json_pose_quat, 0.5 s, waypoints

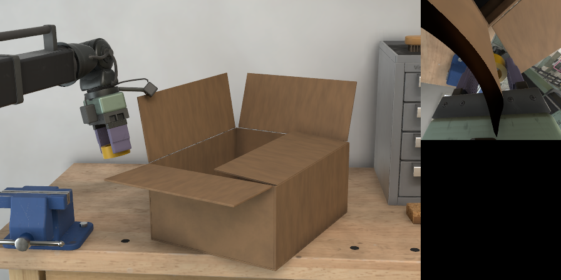R 674 -247 215, -11 -22 -97, -77 -60 23, 55. Camera -601 -600 569, 96 12 -26, 12 -99 -2
{"arm": {"position": [0.674, -0.247, 0.215], "rotation": [0.124, 0.895, -0.429, -0.004], "gripper": 0.055}}

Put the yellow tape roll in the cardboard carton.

{"arm": {"position": [0.636, -0.355, 0.223], "rotation": [0.188, 0.940, -0.283, -0.015], "gripper": 0.045}}
